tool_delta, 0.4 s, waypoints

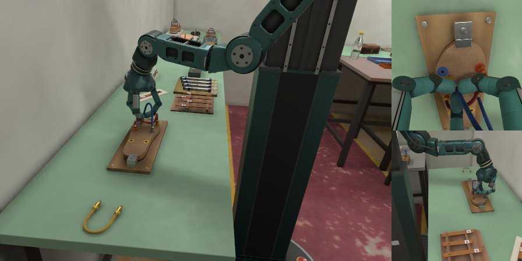R -146 401 832, 9 99 -12, 79 -15 -59, 7, tips 0 -11 137, 9 5 137, -11 6 137. Base. Camera 458, 3 46 89, 100 -6 0

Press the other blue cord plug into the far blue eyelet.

R501497504500501501493t500503497i494496496m505497497 B501500500
